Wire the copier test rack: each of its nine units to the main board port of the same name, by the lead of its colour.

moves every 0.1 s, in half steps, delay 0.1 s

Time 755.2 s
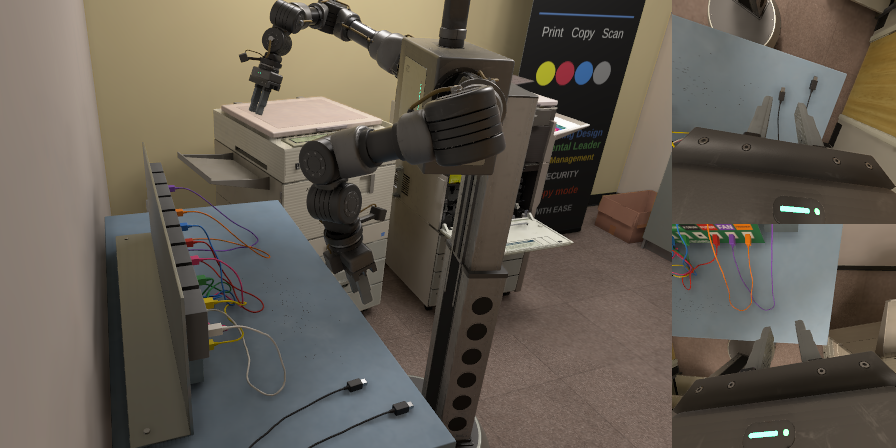C525 R438604659473594480441500580032e491535723 L516645471532594515543500410032e541549438

L498614490510498480500e432584523
L496612490510498482500e434584531
L500606492508500486500e443580533
L500592494504500490500e454576531
L500572496502500494500e468558527
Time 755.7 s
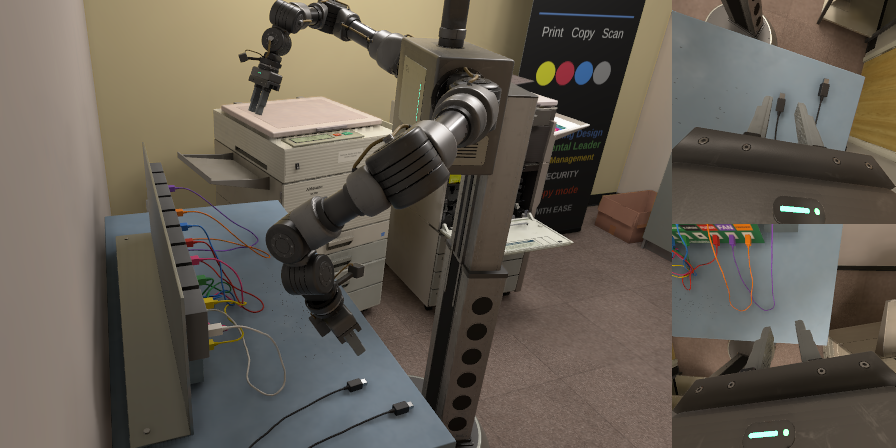C525 R438604659473594480441500580032e491535723 L515675468548585523543500410032e522572447

L500550498
L500526500
hold
hold
hold
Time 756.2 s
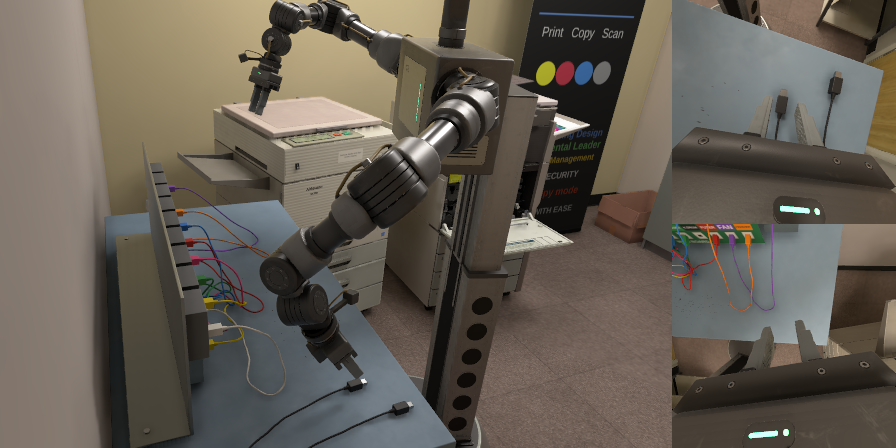C525 R438604659473594480440500580032e491535723 L515684468549584524544500410032e520578449

hold
hold
hold
L516500490
L534500477500502498500
L555500461502502498500e546504475
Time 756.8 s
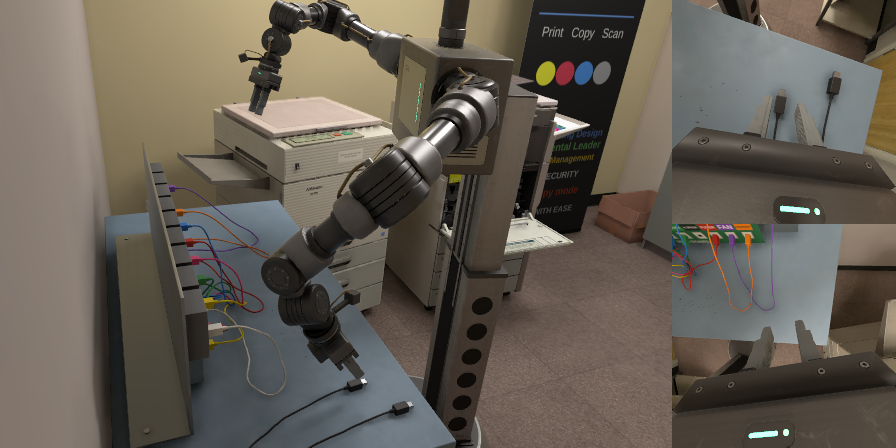C525 R438604659473594480441500580032e491535723 L518684466550584523543500410032e522577448

L567500451502504498500e556504471
L573500445e554496471
L567500451500504498500e548494477
L551500461e536496483
L538500473e526500488
